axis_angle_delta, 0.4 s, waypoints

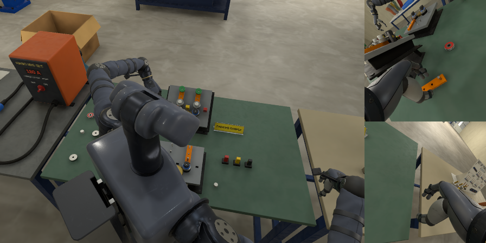R 621 -322 133, 0 0 -100, 94 34 0, 48, tips 15 15 124, 24 78 126, 6 78 125, -10 40 65, -21 39 59. L 402 550 45, 1 0 -100, 5 100 0, 37, tips 15 -21 124, 24 -73 125, 6 -73 125, -10 -40 66, -21 -39 60. Base. Camera -83 -272 938, 44 50 -74, 78 -63 4

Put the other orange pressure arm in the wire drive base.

right position: 0.0 0.0 0.0; gripper: 4.8; thumb: 0.0 -0.1 0.0; index: -0.1 0.0 -0.1; middle: 0.0 0.0 0.0; ring: 0.0 0.0 0.0; little: 0.0 0.0 0.0
left position: -0.1 -0.1 -3.1; rotation: 0.31 0.35 0.88 1.2; gripper: 3.8; thumb: 0.0 0.1 0.0; index: 0.0 0.0 0.0; middle: 0.0 0.1 0.0; ring: 0.0 0.0 0.0; little: 0.0 0.0 0.0
base: 0.0 0.0 0.0
